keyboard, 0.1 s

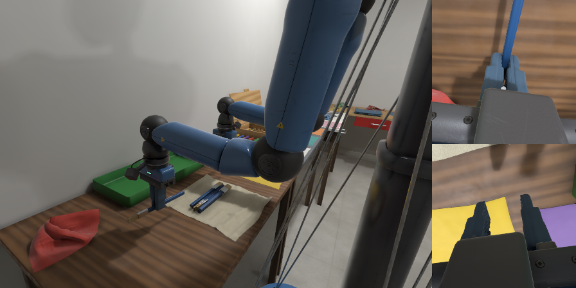R 47 369 923, -1 100 0, -84 -1 54, 40. L -151 381 567, 0 100 -1, 79 0 -62, 8. Base. Camera 456, 1 32 95, 100 -4 0

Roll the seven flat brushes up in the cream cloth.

L> d12 r1 w12 x8
